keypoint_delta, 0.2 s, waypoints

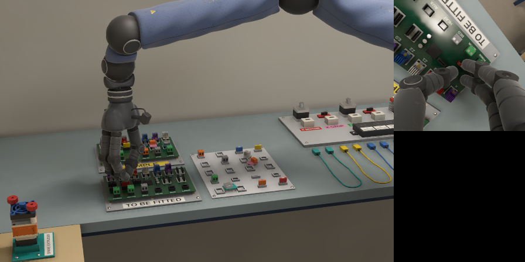R -185 720 1454, 2 99 -16, -59 -12 -80, 4, tips 0 -14 176, 15 13 178, -15 12 178. Base. Camera 774, 0 39 92, 100 1 0

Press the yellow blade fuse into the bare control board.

R516483510503501504499500497t500499500i500501500m500501501 B500500500
